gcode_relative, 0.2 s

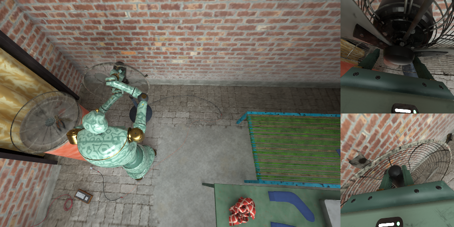R 654 -63 1286, 88 -19 -44, -40 -80 -44, 26. L 643 70 1026, 73 32 -61, 5 -91 -42, 92. Base. Camera -260 -539 2359, 40 3 -91, -1 -100 -4

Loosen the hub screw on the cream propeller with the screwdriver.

T1 G91 G1 X0.0 Y0.0 Z0.0 A0.0 B0.0 C0.0 S0.2
T2 G91 G1 X-11.4 Y-2.5 Z2.0
